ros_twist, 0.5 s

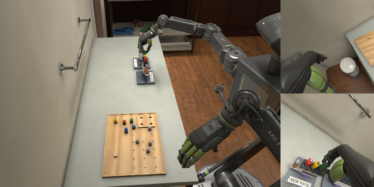R 345 -705 200, 1 -1 -100, 95 -31 1, 8, tips 13 33 124, 26 57 125, 6 55 124, -10 43 56, -22 42 51. L 456 223 336, 0 0 -100, -100 0 0, 96, tips 15 12 123, 21 -106 124, 4 -106 125, -13 -107 122, -28 -104 102. Base. Camera 758 646 949, -21 -76 -61, -96 28 -1

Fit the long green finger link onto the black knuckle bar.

right_twist: {linear: {x: -0.002, y: 0.000, z: -0.013}, angular: {x: 0.00, y: 0.00, z: 0.00}}
right_gripper: {position: 0.000}
right_thumb: {thumb_x: 0.000, thumb_y: -0.011, thumb_z: 0.006}
right_index: {index_x: 0.001, index_y: 0.006, index_z: 0.005}
right_middle: {middle_x: 0.000, middle_y: 0.004, middle_z: 0.003}
right_ring: {ring_x: 0.000, ring_y: 0.000, ring_z: 0.000}
right_little: {little_x: 0.000, little_y: 0.000, little_z: 0.000}
left_twist: {linear: {x: 0.000, y: 0.000, z: 0.000}, angular: {x: 0.00, y: 0.00, z: 0.00}}
left_gripper: {position: 0.096}
left_thumb: {thumb_x: 0.000, thumb_y: 0.000, thumb_z: 0.000}
left_index: {index_x: 0.000, index_y: 0.000, index_z: 0.000}
left_middle: {middle_x: 0.000, middle_y: 0.000, middle_z: 0.000}
left_ring: {ring_x: 0.000, ring_y: 0.000, ring_z: 0.000}
left_little: {little_x: 0.000, little_y: 0.000, little_z: 0.000}
cmd_vel: {linear: {x: 0.000, y: 0.000}, angular: {z: 0.000}}
